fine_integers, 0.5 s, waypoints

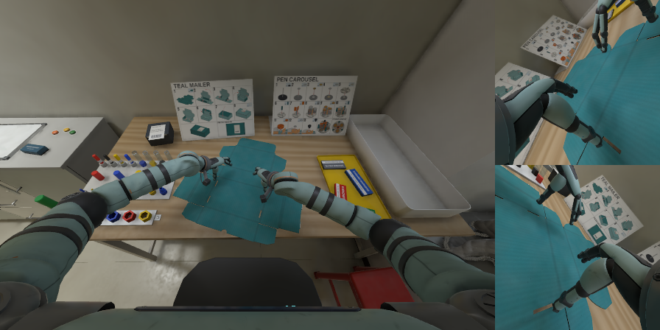R 478 -55 54, 15 7 -99, 88 45 16, 81, tips 13 -10 103, 18 89 104, 3 90 105. L 538 115 55, 12 -11 -99, -72 67 -17, 81, tips 13 10 103, 18 -89 104, 3 -90 105. Base. Head 0 49. Camera 93 1 665, 62 0 -78, 0 -100 0
47791,-5510,5361,15867,26013,2141,8060,1262,-1037,10329,1783,8901,10427,339,8964,10527,53837,11521,5469,-12297,28095,-2373,8060,1274,1037,10330,1783,-8906,10425,340,-8957,10524,0,0,0,13,8599

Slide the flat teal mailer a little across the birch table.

47667,-5478,5330,15854,25981,2310,8060,1258,-1031,10331,1784,8896,10429,337,8960,10529,53849,11449,5473,-12270,28031,-2433,8060,1269,1030,10332,1784,-8902,10426,340,-8951,10525,-5,-16,-2,8,8600
